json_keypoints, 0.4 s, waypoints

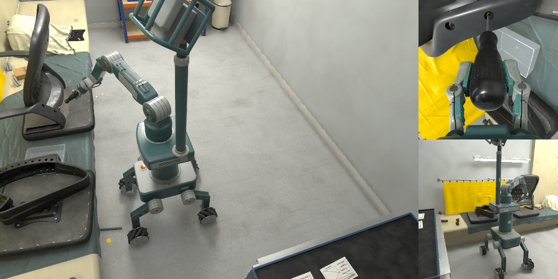R 461 -551 333, 80 -1 -60, -59 4 -80, 31. Base. Camera 192 1013 1569, -28 -59 -75, -94 33 9
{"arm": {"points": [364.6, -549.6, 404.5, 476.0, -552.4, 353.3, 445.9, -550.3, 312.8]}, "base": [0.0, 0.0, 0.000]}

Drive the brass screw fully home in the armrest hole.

{"arm": {"points": [361.8, -550.1, 407.6, 463.7, -547.5, 343.4, 452.5, -554.9, 328.5]}, "base": [0.0, -0.1, 0.000]}
